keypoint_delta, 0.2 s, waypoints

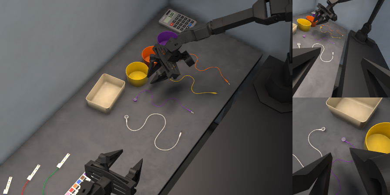R 12 1084 833, -53 82 -22, -37 2 93, 30. L -51 945 449, 55 32 77, 84 -20 -51, 66. Camera 1198, -1 82 57, 100 1 0

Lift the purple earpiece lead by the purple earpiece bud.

R476513492514512511514510511 L500500500
